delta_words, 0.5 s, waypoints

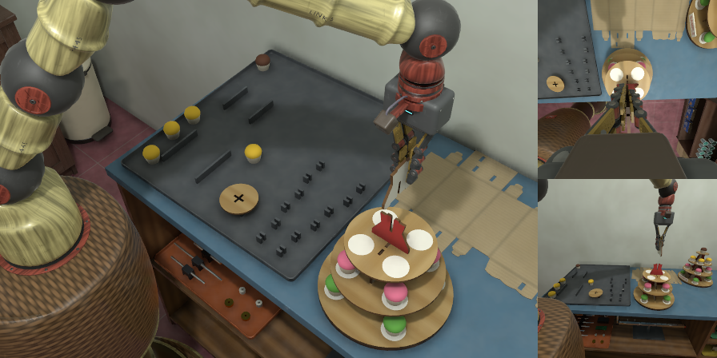R 179 764 696, 0 100 0, 74 0 -67, 4. Base. Camera 1899, -5 74 67, 100 7 0

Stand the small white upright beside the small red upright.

R left 1 down 81 near 1 tipaway 1 tipright 1 close 4 B500500500
